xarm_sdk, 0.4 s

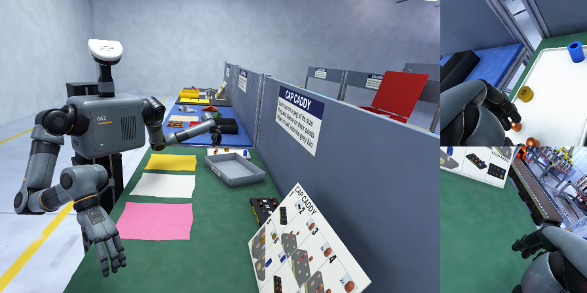R 567 -273 131, 0 0 -100, 100 0 0, 96, tips 17 -13 122, 29 106 123, 6 107 125, -18 107 121. L 14 760 80, -1 0 -100, 23 -97 0, 29, tips 17 -24 123, 26 -69 124, 6 -69 125, -13 -40 67. Base. Camera 1164 -517 665, -62 71 -33, 74 67 6
right.set_servo_cartesian([567.4, -273.2, 130.7, 180.0, 0.0, 90.0])
right.set_gripper_position(850)
right.move_thumb(16.8, -12.7, 121.9)
right.move_index(29.1, 106.0, 123.5)
right.move_middle(5.6, 107.0, 124.6)
right.move_ring(-18.0, 106.8, 121.1)
left.set_servo_cartesian([13.6, 760.0, 80.1, -179.9, 0.3, 13.0])
left.set_gripper_position(256)
left.move_thumb(16.9, -23.9, 123.1)
left.move_index(25.6, -69.3, 124.4)
left.move_middle(5.6, -69.4, 124.5)
left.move_ring(-13.1, -40.4, 66.8)
base.move(0.0, 0.0, 0.0)

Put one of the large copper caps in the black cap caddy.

right.set_servo_cartesian([567.7, -273.5, 130.4, 180.0, 0.0, 90.0])
left.set_servo_cartesian([11.5, 761.2, 66.9, -179.5, 0.0, 13.5])
left.move_thumb(17.0, -23.7, 123.1)
left.move_index(25.8, -68.9, 124.4)
left.move_ring(-13.2, -40.4, 66.9)
